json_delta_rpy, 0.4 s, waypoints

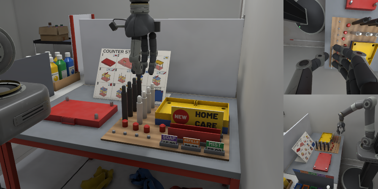R 401 -264 299, 0 0 -100, 100 0 0, 11, tips 0 -18 176, 30 16 178, 0 16 178, -30 16 178. Base. Camera -369 -525 491, 90 30 -33, 31 -95 -1

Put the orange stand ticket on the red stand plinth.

{"arm": {"position": {"x": -43.8, "y": -50.1, "z": -140.8}, "rotation": {"roll": 5.0, "pitch": 14.5, "yaw": 8.8}, "grip": 0.08, "thumb": {"thumb_x": 0.0, "thumb_y": -0.4, "thumb_z": 0.1}, "index": {"index_x": 0.0, "index_y": 0.6, "index_z": -0.2}, "middle": {"middle_x": 0.0, "middle_y": 0.6, "middle_z": -0.2}, "ring": {"ring_x": 0.0, "ring_y": -0.2, "ring_z": 0.1}}, "base": {"forward": 0.2, "left": 0.0, "turn_left": 0.0}}
